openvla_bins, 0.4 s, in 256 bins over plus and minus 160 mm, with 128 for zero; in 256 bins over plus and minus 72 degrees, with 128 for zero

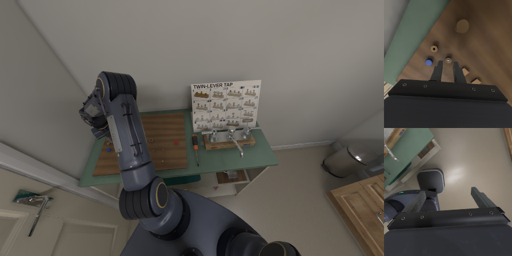R 470 105 294, 0 62 78, 90 34 -26, 110. L -457 64 794, 0 62 79, 74 -52 41, 24. Base. Head 25 52. Camera 1582, 0 -62 -78

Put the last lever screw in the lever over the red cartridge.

128 128 128 128 128 128 255 129 129 129 128 128 128 57 128 128 128 128 128
